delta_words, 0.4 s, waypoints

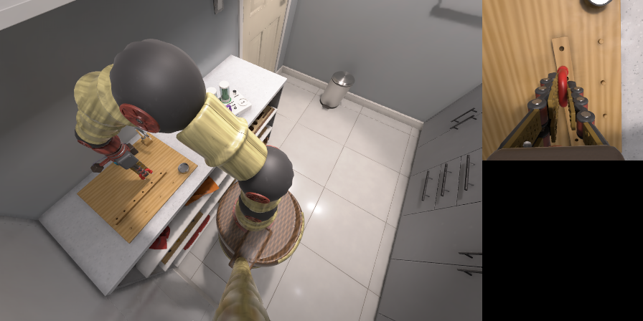R -423 674 285, -1 100 -1, 75 0 -66, 10. Base. Camera 795, 0 89 45, 100 0 0

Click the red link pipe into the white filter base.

R right 80 up 12 away 126 tipaway 1 cw 5 close 10 B500500500
